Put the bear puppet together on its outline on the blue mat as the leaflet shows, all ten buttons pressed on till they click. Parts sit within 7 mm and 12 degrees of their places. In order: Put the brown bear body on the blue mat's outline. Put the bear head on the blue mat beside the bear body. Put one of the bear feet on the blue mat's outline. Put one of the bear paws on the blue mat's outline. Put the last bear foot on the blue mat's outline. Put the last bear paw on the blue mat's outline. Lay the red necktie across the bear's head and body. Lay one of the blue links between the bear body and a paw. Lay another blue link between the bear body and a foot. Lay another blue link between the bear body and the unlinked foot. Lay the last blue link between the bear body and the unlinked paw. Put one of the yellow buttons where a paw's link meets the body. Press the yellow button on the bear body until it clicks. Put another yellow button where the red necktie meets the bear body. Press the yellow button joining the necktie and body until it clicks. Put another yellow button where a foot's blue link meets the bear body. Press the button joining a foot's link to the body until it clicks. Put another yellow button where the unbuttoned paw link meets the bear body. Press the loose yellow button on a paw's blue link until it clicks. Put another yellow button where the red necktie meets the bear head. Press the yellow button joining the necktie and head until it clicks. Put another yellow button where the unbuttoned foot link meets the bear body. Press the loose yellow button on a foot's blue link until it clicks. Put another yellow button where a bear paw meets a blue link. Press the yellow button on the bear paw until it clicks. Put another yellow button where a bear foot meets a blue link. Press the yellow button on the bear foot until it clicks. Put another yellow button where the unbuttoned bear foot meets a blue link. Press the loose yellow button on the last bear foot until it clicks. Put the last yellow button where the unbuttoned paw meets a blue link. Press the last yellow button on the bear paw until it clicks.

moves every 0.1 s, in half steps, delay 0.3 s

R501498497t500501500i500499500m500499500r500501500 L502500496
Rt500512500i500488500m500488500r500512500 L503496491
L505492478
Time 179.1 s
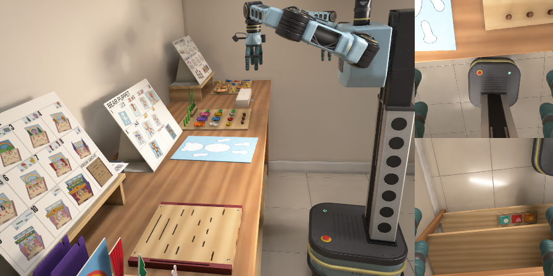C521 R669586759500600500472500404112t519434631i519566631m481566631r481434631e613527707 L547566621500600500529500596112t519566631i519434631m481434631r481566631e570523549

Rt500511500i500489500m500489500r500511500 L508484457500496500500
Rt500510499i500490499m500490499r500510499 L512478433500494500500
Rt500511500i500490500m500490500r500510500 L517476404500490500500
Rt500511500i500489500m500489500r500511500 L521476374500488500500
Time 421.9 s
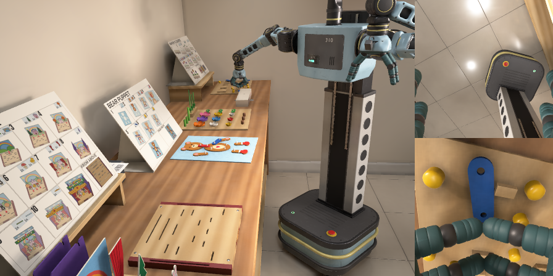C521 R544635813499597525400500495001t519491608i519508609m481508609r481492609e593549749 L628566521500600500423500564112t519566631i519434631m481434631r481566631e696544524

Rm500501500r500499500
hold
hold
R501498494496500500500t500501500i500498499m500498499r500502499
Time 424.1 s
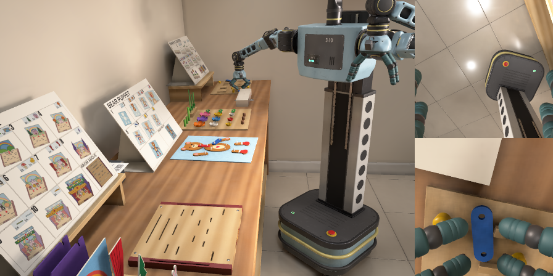C521 R545638803500600500400500494022t519481609i519519609m481519609r481481609e590554749 L628566521500600500423500564112t519566631i519434631m481434631r481566631e696544524

R502510499e499508498
hold
R502500499500502500500
hold
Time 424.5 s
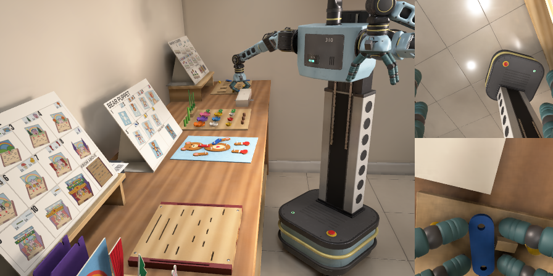C521 R545642803500600500400500494022t519481609i519519609m481519609r481481609e589557749 L628566521500600500423500564112t519566631i519434631m481434631r481566631e696544524

hold
hold
Rt500505500i500495500m500495500r500505500
hold
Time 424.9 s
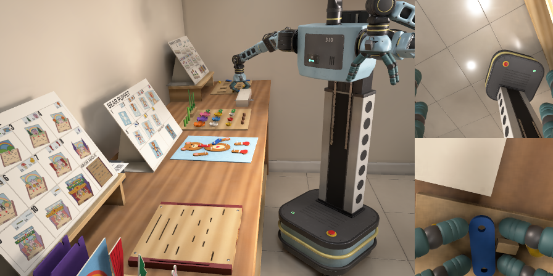C521 R545642803500600500400500495022t519481609i519519609m481519609r481481609e589558748 L628566521500600500423500564112t519566631i519434631m481434631r481566631e697544524

R500498500t500505500m500495500r500505500
Rt500505500i500495500m500495500r500505500
Rt500500499i500495500m500501500r500499500
Rt500499500m500501500r500499500
Rt500501499i500500499m500499499r500501499
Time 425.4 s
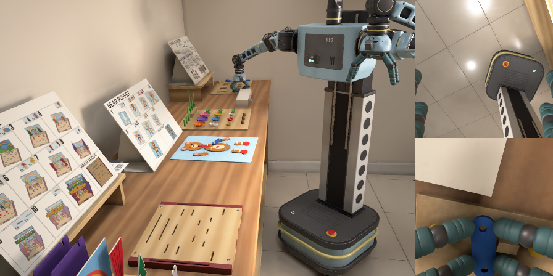C521 R545642803500600500400500495013t519485609i519515609m481515609r481485609e589558748 L628566521500600500423500564112t519566631i519434631m481434631r481566631e697544524

Rt500504499i500498498m500495498r500505498
Rt500505498m500494497
Ri500497498
hold
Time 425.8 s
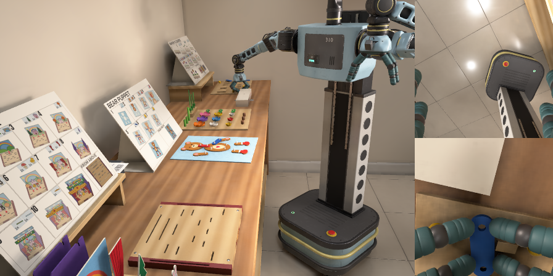C521 R545642803500600500400500495010t519486609i519512609m481515609r481485609e589558748 L628566521500600500423500564112t519566631i519434631m481434631r481566631e697544524

R500502500i500496497m500496498
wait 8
R500500500
R500498500
R500490500
R500480500
R500472500
R501468497
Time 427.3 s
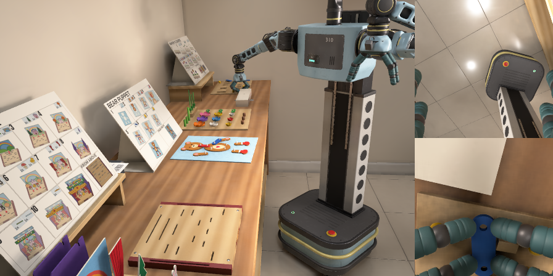C521 R545642803500600500400500495010t519487609i519513609m481513608r481487609e590558748 L628566521500600500423500564112t519566631i519434631m481434631r481566631e697544524

R502474499
hold
R502492499
hold
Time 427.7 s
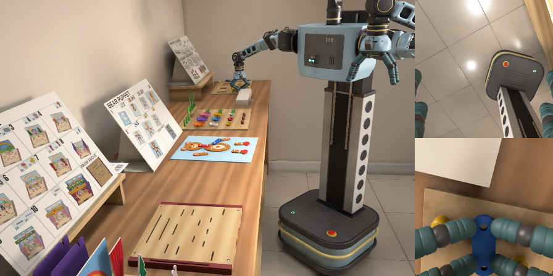C521 R545638803500600500400500495010t519487609i519513609m481513609r481487609e591555749 L628566521500600500423500564112t519566631i519434631m481434631r481566631e697544524

hold
hold
R500486500
R501472497
R496454486
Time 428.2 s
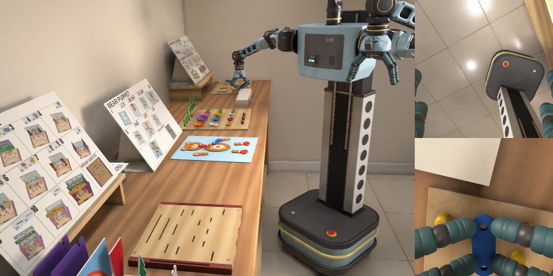C521 R545637803500600500400500495010t519487609i519513609m481513609r481487609e591554749 L628566521500600500423500564112t519566631i519434631m481434631r481566631e697544524

R488446467500498500500
R473454429500492500500
R457470389500484500500e534452497
R446484361500474500500e528458496
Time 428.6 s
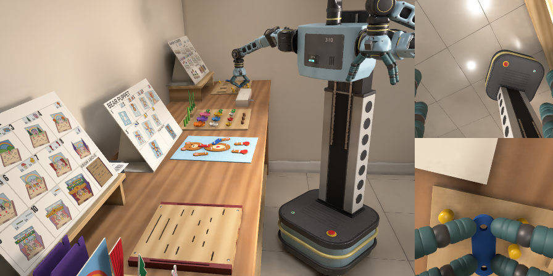C521 R544632802500600500400500495010t519487609i519513609m481513609r481487609e592551749 L628566521500600500423500564112t519566631i519434631m481434631r481566631e697544524

R443492344498464501500e517468496
R444496339498460501500t500503498i500495496m500497498e505472497
R446500335497458499500e493478497
R448500334497456499500e480484499
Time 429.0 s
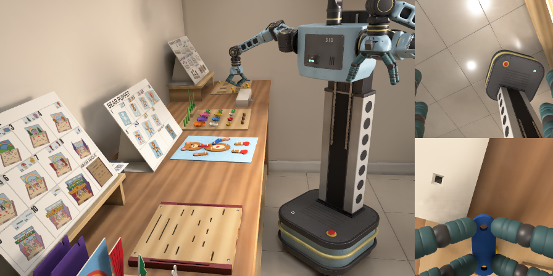C521 R538627785500600501401500486010t519487609i519513609m481513609r481487609e598543749 L628566521500600500423500564112t519566631i519434631m481434631r481566631e696544524

R450500333497456499500e468490499
R452500333497456499500e460498500
R457500333497454499500
R460500331497450499500
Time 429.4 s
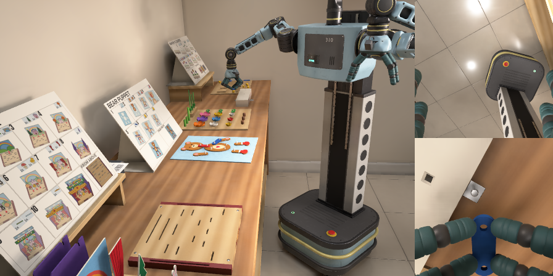C521 R529627759500600501407501463010t519487609i519513609m481513609r481487609e597539748 L628566521500600500423500564112t519566631i519434631m481434631r481566631e696544524

R463500331498444501500
R466500332498440501500
R470500331498436501500e412528485
R472500330497436499500e407534481
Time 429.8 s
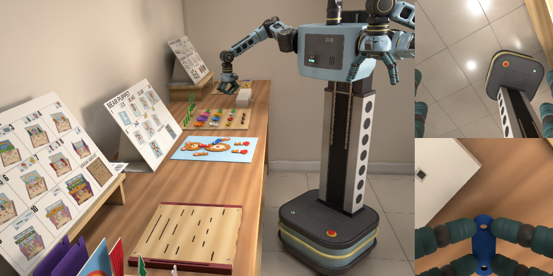C521 R522627732501600501420501440010t519487609i519513609m481513609r481487609e590538748 L628566521500600500423500564112t519566631i519434631m481434631r481566631e696544524

R475500331497436499500
R476498330497438499500
R481498329498440501500
R483498330498442501500
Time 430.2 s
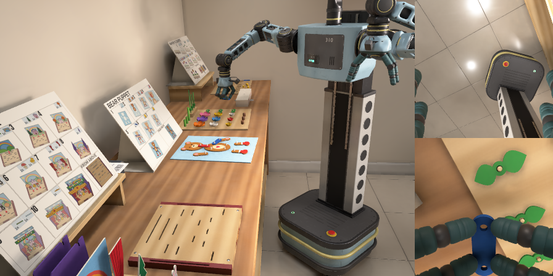C521 R517627705500600501445501416010t519487609i519513609m481513609r481487609e576542746 L628566521500600500423500564112t519566631i519434631m481434631r481566631e696544524

R486498331498444501500
R491498330498448501500
R492498329498452501500
R495498330498456501500
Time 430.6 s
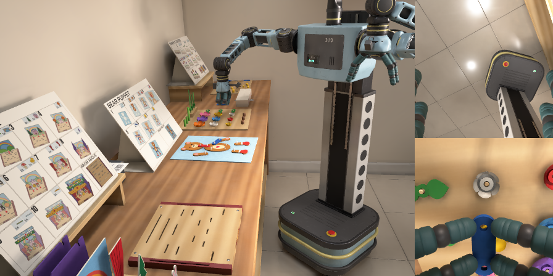C521 R513627677500600501476501403010t519487609i519513609m481513609r481487609e558548738 L627566521500600500423500564112t519566631i519434631m481434631r481566631e696544524

R498500330498462501500e416538373
R502500330498466501500e427530364
R503502331498470501500e439522356
R506508332498476501500
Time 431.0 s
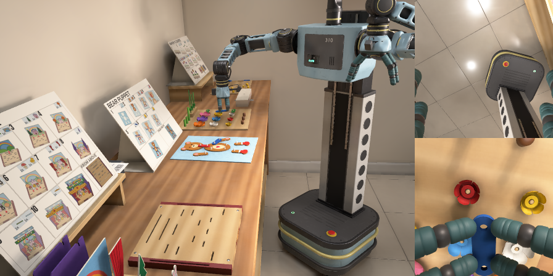C521 R512627650501600501503501400010t519487609i519513609m481513609r481487609e541556722 L628566521500600500423500564112t519566631i519434631m481434631r481566631e697544524

R509516333498482501500
R512524333497488502500
R514528337497492502500
R515528353
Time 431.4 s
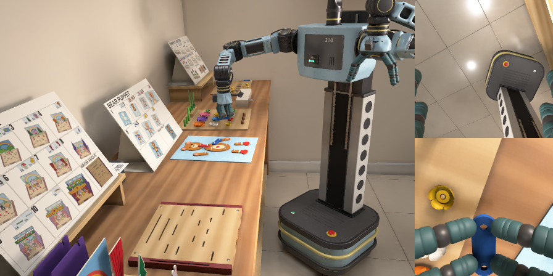C521 R512628622501600501519501402010t519487609i519513609m481513609r481487609e530561699 L628566521500600500423500564112t519566631i519434631m481434631r481566631e697544524

R514524374
R512520407497502502500
R508516435
R503510465
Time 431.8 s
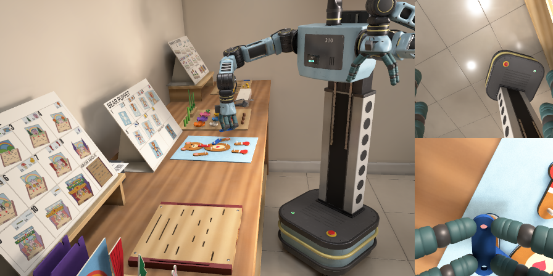C521 R515632596501600501524501403010t519487609i519513609m481513609r481487609e529565673 L628566521500600500423500564112t519566631i519434631m481434631r481566631e697544524

R501506483
hold
hold
hold
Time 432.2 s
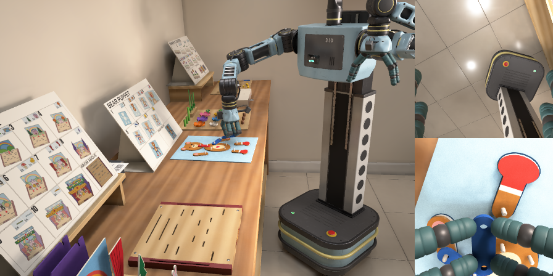C521 R516635586501600501523500403010t519487609i519513609m481513609r481487609e532567660 L628566521500600500423500564112t519566631i519434631m481434631r481566631e697544524

hold
hold
hold
R500500504
R500500507
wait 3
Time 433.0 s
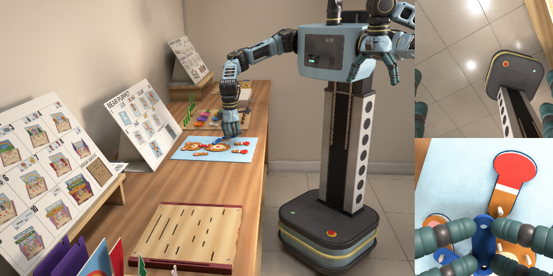C521 R516635585500600500523500403010t519487609i519513609m481513609r481487609e532567659 L628566521500600500423500564112t519566631i519434631m481434631r481566631e697544524

R501498502
hold
R502498499
R504500495
R506502491
R508502490500498500500
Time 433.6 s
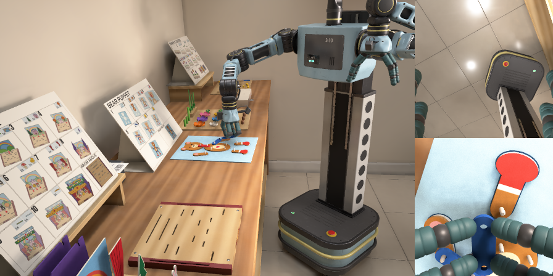C521 R516635585500600500523500403010t519487609i519513609m481513609r481487609e532567659 L628566521500600500423500564112t519566631i519434631m481434631r481566631e697544524

R508502490
R508502490
R508504490501498502500
R506506491
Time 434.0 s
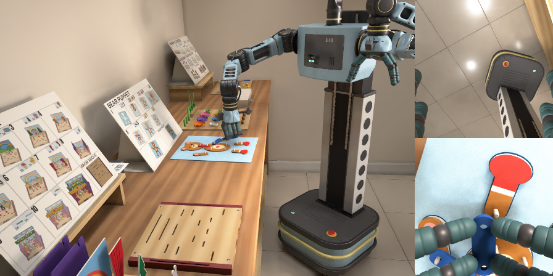C521 R517636584500600500523500403010t519487609i519513609m481513609r481487609e533567658 L628566521500600500423500564112t519566631i519434631m481434631r481566631e697544524

R505506492500498500500
R504506495
R503508498
R503508501
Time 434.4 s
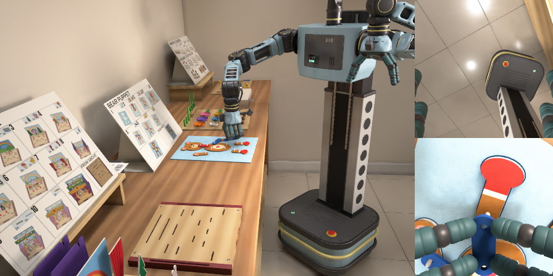C521 R518637582500600501524501403010t519487609i519513609m481513609r481487609e534568656 L628566521500600500423500564112t519566631i519434631m481434631r481566631e697544524

R501508502
R499508503
R499508503
R502510503
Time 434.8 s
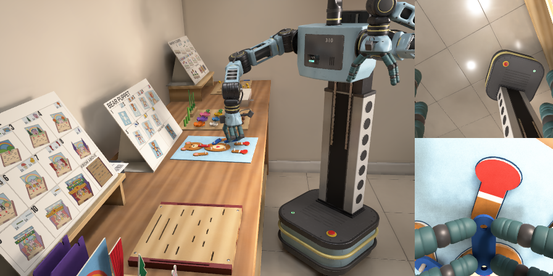C521 R518638581500600500525500403010t519487609i519513609m481513609r481487609e534568655 L628566521500600500423500564112t519566631i519434631m481434631r481566631e697544524

R502510503
R501512502
R499510503
R499508503
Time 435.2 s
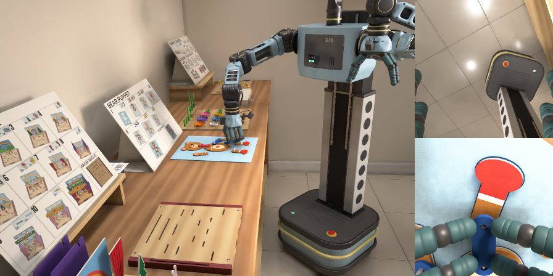C521 R518640581500600500525500403010t519487609i519513609m481513609r481487609e535569654 L628566521500600500423500564112t519566631i519434631m481434631r481566631e697544524

hold
R502502503
hold
hold
